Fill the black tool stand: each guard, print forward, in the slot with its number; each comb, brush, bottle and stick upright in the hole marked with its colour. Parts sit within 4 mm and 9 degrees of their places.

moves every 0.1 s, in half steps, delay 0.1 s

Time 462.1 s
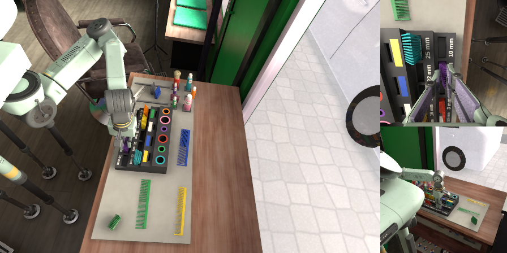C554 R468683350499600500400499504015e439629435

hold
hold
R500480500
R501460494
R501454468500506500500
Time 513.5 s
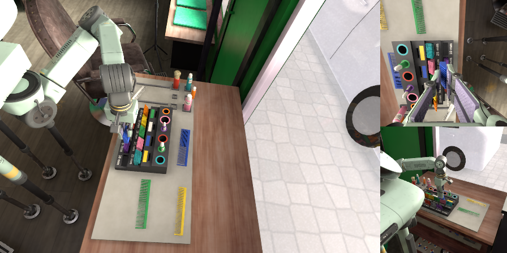C554 R470659344500600501400500506011e440616427

R493588470
R496574488
R498552496
R500524500
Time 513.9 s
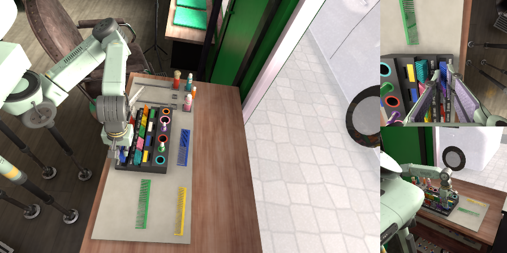C554 R468677336500600500400500504011e449622424

hold
hold
hold
R500502500
R503506499
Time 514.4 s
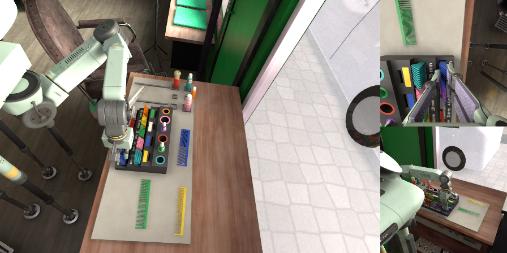C554 R468680336500600500400500504011e449623424

R503510499501500503500
R500510500
R500510500500500500500
R500510500
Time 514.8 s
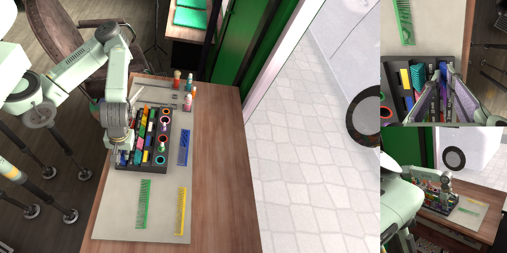C554 R468682336499600500400499504011e450624424

R500508500
hold
R500502500
hold
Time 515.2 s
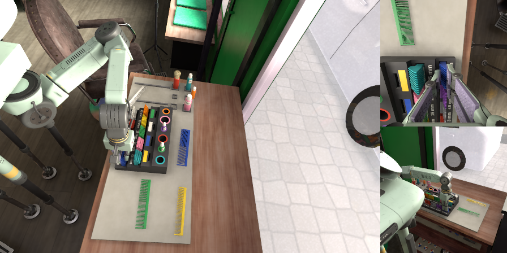C554 R468683336500600500400500504011e450624424

hold
R500500500500500500510
R500500500500500500507
hold
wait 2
